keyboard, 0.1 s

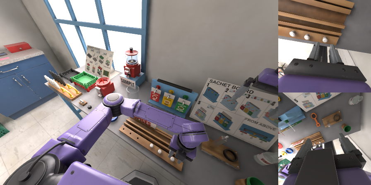R 407 261 209, 0 100 0, 71 0 -70, 94. L 173 534 110, -9 98 -15, 85 0 -52, 34. Base. Camera 607, 0 69 72, 100 0 0

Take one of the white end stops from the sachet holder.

L> a1 f6 s1
